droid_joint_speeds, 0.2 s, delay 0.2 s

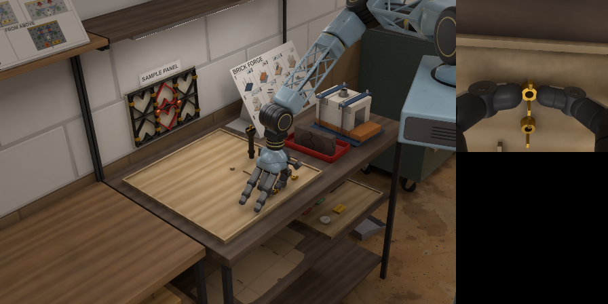R joints 55 93 49 109 -109 50 -11, 585 -73 13, 2 6 -100, 31 95 6, 13, tips 0 -22 157, 30 121 160, 0 14 160, -30 124 157. Torso joints 855. Base. Camera 59 1307 1052, 38 -77 -51, -91 -42 -5

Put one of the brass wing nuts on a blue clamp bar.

[0.03, -0.12, 0.06, 0.11, 0.08, 0.03, 0.01, 1.00, 0.000, 0.000, 0.000, 0.000, -0.023, 0.017, 0.000, 0.000, 0.000, 0.000, -0.018, 0.013, -0.005, 0.000, 0.000, 0.00]
